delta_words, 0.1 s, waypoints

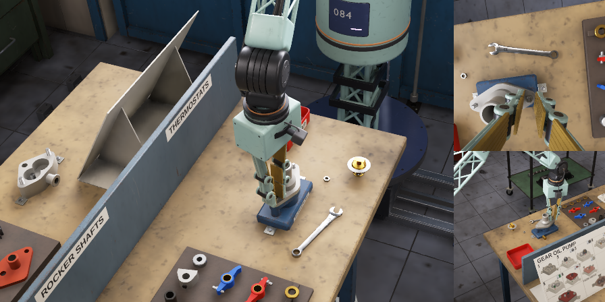R -2 1199 1135, 2 100 2, -68 3 -74, 20. Camera 1296, -6 68 73, 100 9 0

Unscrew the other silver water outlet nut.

R right 0 tipnear 1 cw 20 tipleft 1 close 14
